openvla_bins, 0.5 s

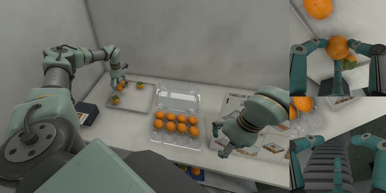R 303 186 465, 0 69 72, 37 67 -64, 59, tips 0 -38 139, 33 19 139, -32 19 139. L -175 -72 835, 0 70 72, 99 11 -10, 46, tips 0 30 146, 28 -16 147, -27 -16 147. Base. Head 39 46. Camera 624, 0 -69 -72

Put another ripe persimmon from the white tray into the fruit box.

128 128 128 128 128 128 106 128 128 128 128 128 128 128 128 128 175 142 65 129 126 125 57 128 128 128 128 128 128 128 128 128 128 128 128 128 128
